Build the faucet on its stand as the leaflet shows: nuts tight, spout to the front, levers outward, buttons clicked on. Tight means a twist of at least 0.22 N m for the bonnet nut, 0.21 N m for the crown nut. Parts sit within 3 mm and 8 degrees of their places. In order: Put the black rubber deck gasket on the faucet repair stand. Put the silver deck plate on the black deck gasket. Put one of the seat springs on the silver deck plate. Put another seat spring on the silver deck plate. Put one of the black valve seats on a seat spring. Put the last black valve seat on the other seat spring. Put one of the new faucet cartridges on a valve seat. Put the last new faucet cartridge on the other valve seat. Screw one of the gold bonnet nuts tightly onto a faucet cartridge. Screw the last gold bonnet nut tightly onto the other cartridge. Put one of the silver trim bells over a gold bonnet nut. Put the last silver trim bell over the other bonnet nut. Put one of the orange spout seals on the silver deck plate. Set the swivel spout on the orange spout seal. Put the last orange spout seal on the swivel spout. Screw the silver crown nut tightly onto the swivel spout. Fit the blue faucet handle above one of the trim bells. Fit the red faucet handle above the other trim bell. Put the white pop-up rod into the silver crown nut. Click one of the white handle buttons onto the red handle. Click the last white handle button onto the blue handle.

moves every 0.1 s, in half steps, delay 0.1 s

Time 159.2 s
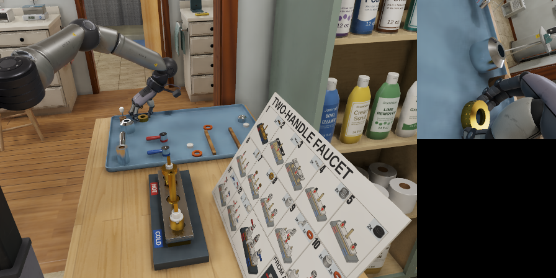C530 R440636523487597520416500446031t513517604i520561605m505561605r491534553e409556495

R500456492500498500500m500492498r500500498e487476498
R504430478500494500500r500500498
R514422447500488500500
R526430409500478500500r500500498
R537446374500470500500
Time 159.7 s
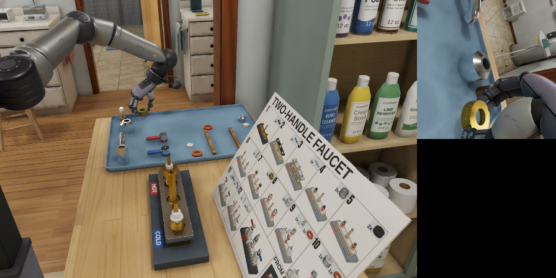C530 R442624515486597520420500440031t513517604i520561605m505561605r491534550e407549494

R542458353500464500500t500516497i500493499r500501498e492460488
R544464344499460499500t500518496i500492498m500491497r500501498
R544464341499460499500t501520495i499491498m500490496
R544464341497460500500r500501499
R544464341497460500500r500501499
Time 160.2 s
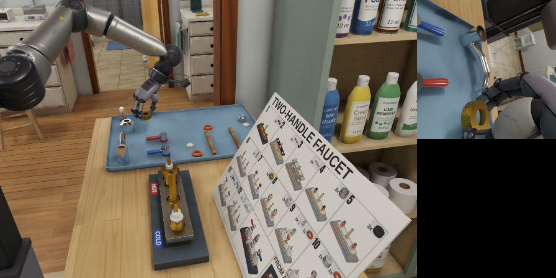C530 R450618489482597516435501424031t512517604i520560605m505561605r491535548e406541492

R546466339499460501500
R546466339499458499500
R544466341499458499500
R544466341499458499500
R544466341497460500500
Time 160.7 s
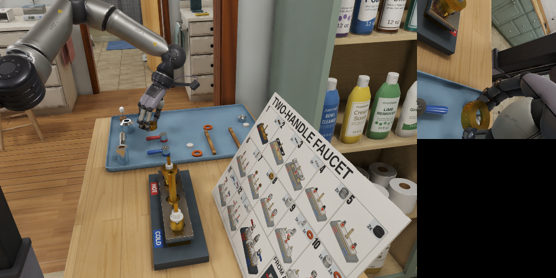C530 R459611459479597511457501410031t512517604i520560605m505561605r491536547e411535488

R546466342497460500500
R546466339497460500500
R546466342499460499500
R544466341499460499500
R544466341499460499500
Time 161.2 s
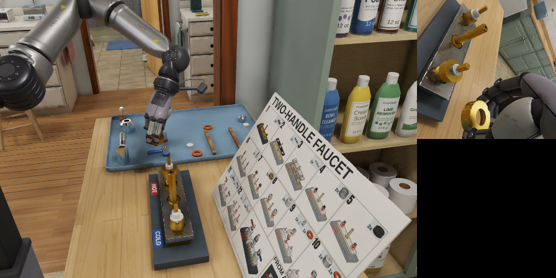C530 R468605429477597506481501402031t512517604i520560605m505561605r491536547e420531481

R546466339497458500500
R546466339497458500500
R544466341497458497500
R546466342497460497500
R543480348497462497500
